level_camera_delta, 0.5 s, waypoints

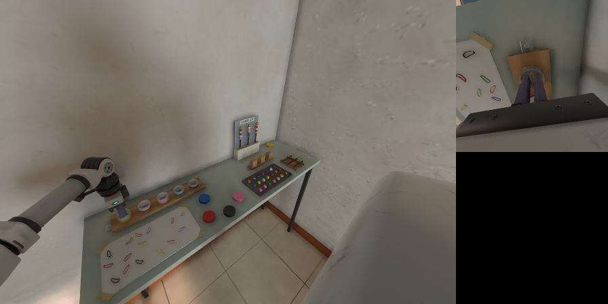R -417 514 395, 0 100 0, -66 0 76, 9. Base. Camera 551, 0 51 86, 100 0 0

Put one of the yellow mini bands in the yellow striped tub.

R500516500500500500510 B500500500
